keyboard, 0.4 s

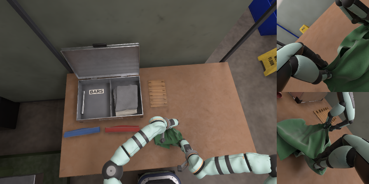R 246 959 26, 0 100 3, -16 -3 99, 0, tips 13 35 106, 19 41 105, 2 37 105. L 203 958 142, 6 100 3, -94 7 -34, 0, tips 13 -31 105, 18 -42 105, 4 -38 106. Base. Camera 1891, 0 94 35, 100 0 0

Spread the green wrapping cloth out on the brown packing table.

R> d9 r38 w10 i2 q6 j1 L> a24 r38 w3 q5 l1
